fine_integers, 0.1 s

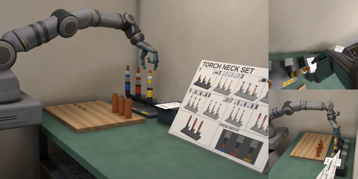R 676 7 214, 0 0 -100, 56 -83 0, 21, tips 13 16 104, 12 64 106, 6 37 62. Base. Camera -169 -1265 396, 51 84 -18, 86 -52 1
67598,651,21403,29990,9255,-38,2132,1258,1640,10387,1200,6356,10642,552,3707,6178,0,0,0

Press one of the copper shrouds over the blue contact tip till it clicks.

65851,1444,23643,29265,11322,-44,2896,1264,1107,10379,1192,6846,10632,545,3725,6144,-5,3,0
